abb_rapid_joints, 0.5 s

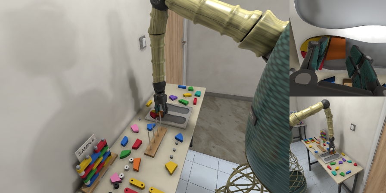R joints 119 14 -13 112 -140 7 -127, 596 -426 48, 0 -1 -100, -93 36 -1, 54. Torso joints 794. Base. Camera 353 395 730, 34 -78 -53, -94 -33 -12
MoveAbsJ [118.7,13.9,-13.5,112.1,-139.6,7.1,-127.4], vmax, fine, tool0;
g_MoveTo 54.0;
Set_torso [793.6];
Set_base [0.0,0.0,0.0];

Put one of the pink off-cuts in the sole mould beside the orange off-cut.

MoveAbsJ [120.0,11.1,-14.1,112.5,-138.1,9.0,-125.3], vmax, fine, tool0;
g_MoveTo 55.4;
